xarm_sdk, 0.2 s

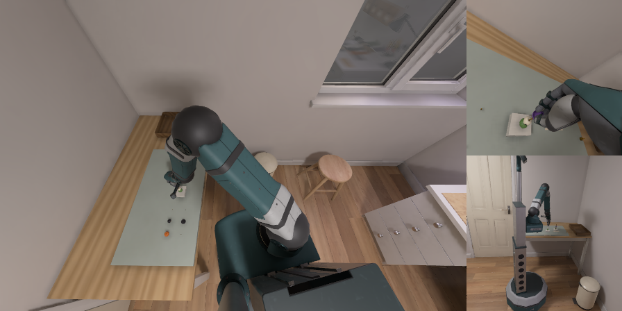R 397 383 132, 0 0 -100, 68 73 0, 3, tips 16 38 124, 24 56 125, 7 56 126. Base. Camera 10 159 892, 55 -11 -83, -20 -98 0
arm.set_servo_cartesian([397.2, 383.4, 132.1, -179.9, 0.1, 137.0])
arm.set_gripper_position(31)
arm.move_thumb(15.6, 38.0, 124.2)
arm.move_index(23.7, 56.5, 125.3)
arm.move_middle(6.5, 56.5, 125.7)
base.move(0.0, 0.0, 0.0)

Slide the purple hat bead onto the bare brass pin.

arm.set_servo_cartesian([397.0, 382.6, 123.9, -180.0, 0.0, 137.1])
arm.set_gripper_position(0)
arm.move_thumb(15.7, 45.1, 122.0)
arm.move_index(23.3, 52.3, 123.7)
arm.move_middle(6.0, 51.5, 123.1)
